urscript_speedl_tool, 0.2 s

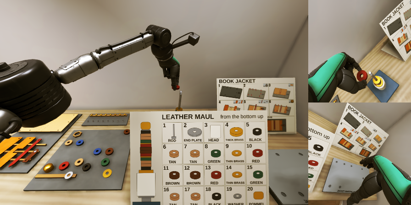R 446 215 192, 0 100 0, 33 0 95, 96, tips 15 -12 123, 21 106 124, 4 106 125, -13 107 122, -28 104 102. L 93 189 490, 16 99 -6, -35 0 -94, 16, tips 15 -25 125, 15 -68 125, 7 -45 63, -10 -42 56, -22 -42 51. Base. Camera 467, 0 49 87, 100 1 0

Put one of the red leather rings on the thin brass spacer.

speedl(in_tool([0.000, 0.000, 0.000, 0.00, 0.00, 0.00]), a=5) # right
rq_move(0) # right
set_thumb([0.000, 0.000, 0.000]) # right
set_index([0.000, 0.000, 0.000]) # right
set_middle([0.000, 0.000, 0.000]) # right
set_ring([0.000, 0.000, 0.000]) # right
set_little([0.000, 0.000, 0.000]) # right
speedl(in_tool([0.005, -0.003, 0.003, 0.00, 0.00, 0.00]), a=5) # left
rq_move(252) # left
set_thumb([0.000, 0.000, 0.000]) # left
set_index([0.000, 0.000, 0.000]) # left
set_middle([0.000, 0.000, 0.000]) # left
set_ring([0.000, 0.000, 0.000]) # left
set_little([0.000, 0.000, 0.000]) # left
set_base([0.000, 0.000, 0.00])
